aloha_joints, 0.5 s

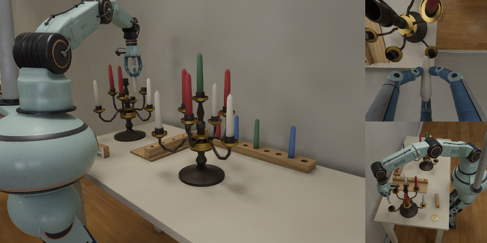R joints -36 56 42 -4 78 -25, 554 395 1029, 0 -1 -100, 48 88 -1, 15, tips 0 -15 147, 13 7 146, -14 8 147. Torso joints 313. Base. Camera -286 -898 1172, 65 71 -26, 73 -68 -3
[-0.626, 0.982, 0.729, -0.064, 1.367, -0.437, 0.10, 0.000, -0.015, 0.147, 0.013, 0.007, 0.146, -0.014, 0.008, 0.147, 0.313, 0.000, 0.000, 0.000]

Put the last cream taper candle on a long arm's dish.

[-0.656, 1.022, 0.709, -0.063, 1.347, -0.403, 0.00, 0.000, -0.007, 0.143, 0.005, 0.001, 0.142, -0.003, 0.002, 0.141, 0.313, 0.000, 0.000, 0.000]
